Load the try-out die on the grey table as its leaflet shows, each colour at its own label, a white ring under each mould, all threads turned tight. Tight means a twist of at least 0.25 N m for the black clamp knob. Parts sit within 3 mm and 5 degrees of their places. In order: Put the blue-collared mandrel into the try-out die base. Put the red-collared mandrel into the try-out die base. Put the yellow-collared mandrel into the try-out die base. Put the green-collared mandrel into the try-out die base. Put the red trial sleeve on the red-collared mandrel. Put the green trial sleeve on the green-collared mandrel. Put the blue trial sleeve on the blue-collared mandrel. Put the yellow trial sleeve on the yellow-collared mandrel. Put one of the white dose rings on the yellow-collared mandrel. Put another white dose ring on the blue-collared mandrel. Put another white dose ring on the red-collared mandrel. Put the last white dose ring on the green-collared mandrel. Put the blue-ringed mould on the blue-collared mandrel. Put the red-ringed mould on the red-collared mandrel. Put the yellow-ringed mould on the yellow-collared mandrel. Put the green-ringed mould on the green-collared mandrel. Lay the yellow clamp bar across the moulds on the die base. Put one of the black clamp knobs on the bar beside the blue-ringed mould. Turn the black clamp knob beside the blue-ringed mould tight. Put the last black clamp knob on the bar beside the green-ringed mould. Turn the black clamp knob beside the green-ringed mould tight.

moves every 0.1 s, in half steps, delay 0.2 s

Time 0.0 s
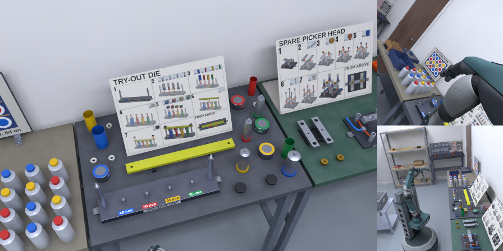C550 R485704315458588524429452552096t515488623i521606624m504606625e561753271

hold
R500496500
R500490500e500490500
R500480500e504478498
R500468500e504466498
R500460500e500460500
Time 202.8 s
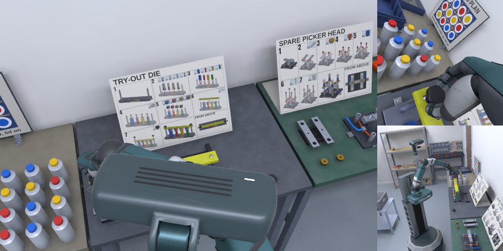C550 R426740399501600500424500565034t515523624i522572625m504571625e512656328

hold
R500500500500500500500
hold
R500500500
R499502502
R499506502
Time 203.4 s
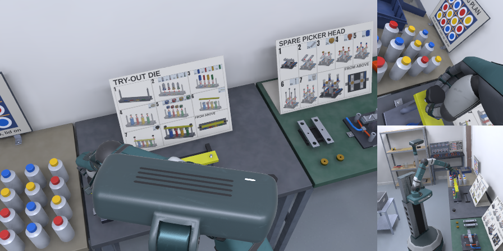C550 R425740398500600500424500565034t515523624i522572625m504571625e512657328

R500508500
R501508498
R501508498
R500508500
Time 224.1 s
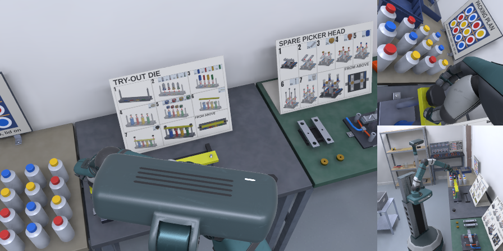C550 R425744398508599514411500546048t515515624i521578625m504578625e510657328

R502498501t501501500
R500498503t501507500i500496500m500497500
Rt500505500i500495500m500495500
Rt500504500i500495500m500495500
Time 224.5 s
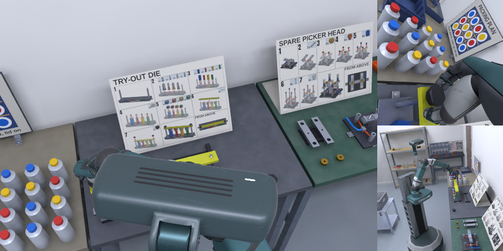C550 R425744398508598516410500544048t515515624i521578625m504578625e510657328

Rt500504500i500495500m500495500
Ri500495500m500495500
Rt500504500i500501500m500495500
Ri500497499m500498499
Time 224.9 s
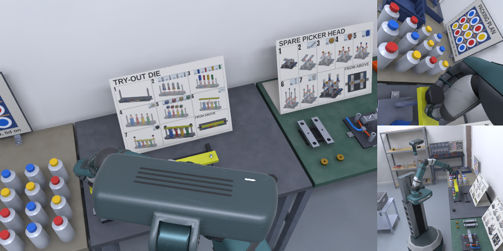C550 R424744398508598516410500545036t515521624i521573626m504572626e510657328

Rt501518496i500487497m500495498
Rt503530490i499478494m500490496
Rt503532489i499478494m500489496
R500498500499502502500t503533488i499476493m501488496
R502498501492510504500m501488496
R500498503487520507500t504534487
R502498504484526510500t505536486i499475492m500487496
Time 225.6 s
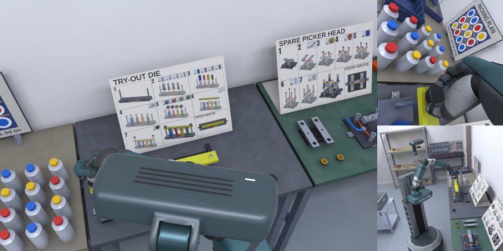C550 R424744398507599515411500546032t514524624i521571625m504570625e510657329

R505498504484526510500t507537485i499475492
R505498504486526512500t509537485
R506498505486528512500t511537485m500486495
R506498505486528514500
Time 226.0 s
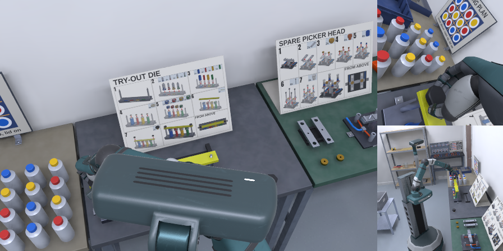C550 R424744398503600504420500560031t510524624i522570625m504570625e510657329

R506498505487526513500t514537485
R506498505491516508500t517537485m501485495
hold
Rt519536485i496476491
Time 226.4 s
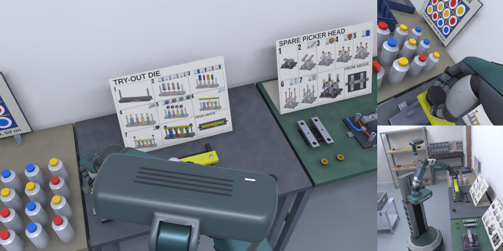C550 R424744398493600493434500575030t506525623i524569626m503571625e511657329

hold
Rt520537485i496475491
hold
Rt521537484
R505498507499504502500
R507498508t523538484i496475490
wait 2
Rt517528491i496481494m500490497
Rt505508499i498494499m500497499
Rt500499500i500501500m500501500
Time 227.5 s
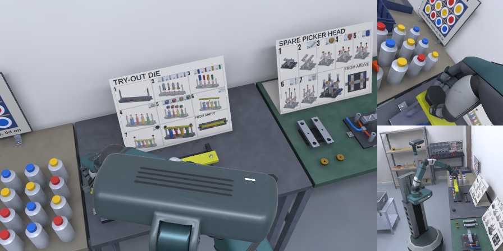C550 R424744399492599493434500576031t508524623i524570626m503570625e511657329

R506498505t500497500i501503500m500504500
Rt502495500i500505500m500506500
Rt505490500i499510499m500509500
R503500502500500500500t506493500i497508499m501504500
Rt505497501i497502500
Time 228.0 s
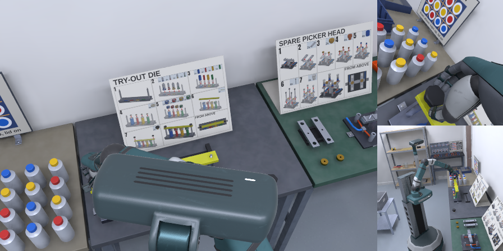C550 R425744399492599493435500576040t508520624i525574626m503575625e511657329

R502496501
R504482501t502502500
R515468504500502500500
R540456514500508500500t501501500
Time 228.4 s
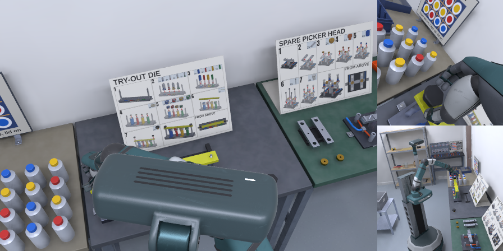C550 R425743399492599493435500576049t514515624i521578625m504578625e512657329

R567454522500512500500t501497500i500502500m500502500
R587466525501512498500
R600482525501512496500t500498500
R605492525501514496500
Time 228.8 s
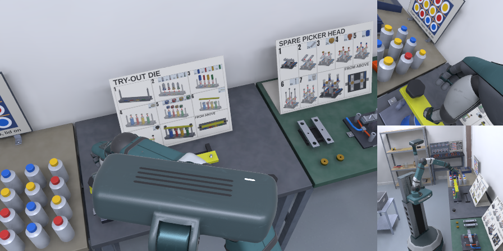C550 R436734403491599494440499580049t515515624i521579626m504579625e518653327

R608498524502516497500
R609504527501518498500
R610506528500518497500
R609510530501518496500
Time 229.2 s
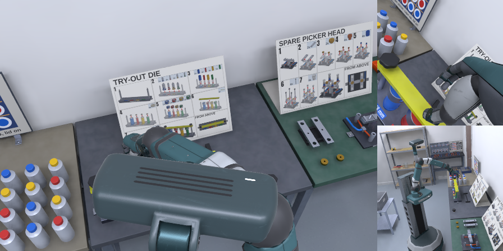C550 R458733408492600496450499587052t515513624i521580626m504580625e528649322

R609512533501518496500
R609514533500520497500
R608514532500520497500
R609516530501518496500
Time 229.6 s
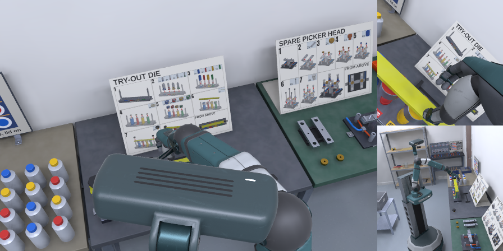C550 R481735415494600497463500593052t515513624i521580626m504580625e535647319

R612518530501518496500
R613522528501520496500
R611522524501520496500
R612522520501520496500
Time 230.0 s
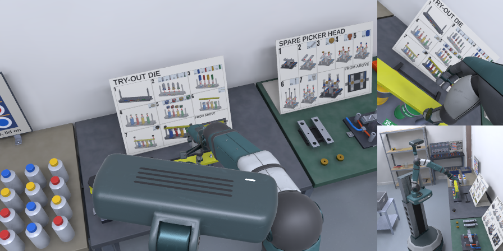C550 R503739421495600499477500597052t515513624i521580626m504580625e539647319

R612522517501520496500
R614522514500522497500
R613522508500522497500
R613522502501520496500
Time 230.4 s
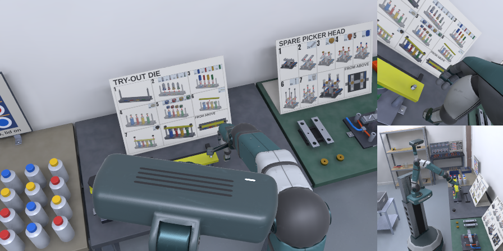C550 R526743425497600499492500600052t515513624i521580626m504580625e542647321

R612524497501520496500
R610532493501518496500
R603546489499516494500
R588564488500516497500
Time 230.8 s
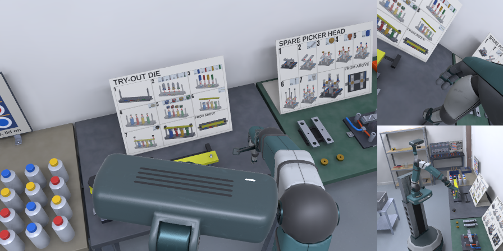C550 R549749426499600500508500600052t515513624i521580626m504580625e546647323

R570580489501514498500
R547590492501510498500
R527590495
R512570497
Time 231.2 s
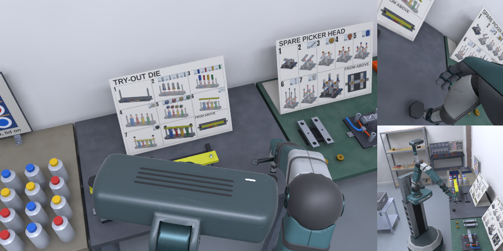C550 R566763424500600500519500598052t515513624i521580626m504580625e551650330

R504544498500500500500
R502520497
R501506498
R502500501500500500500
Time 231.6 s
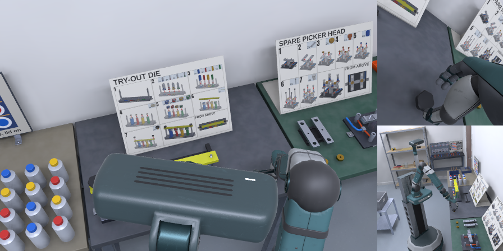C550 R568777424500600500520500598052t515513624i521580626m504580625e554655341

hold
R500504500
R496516499
R493528499500498500500t500502500i500499500
R496534499t500506500i500496500m500498500
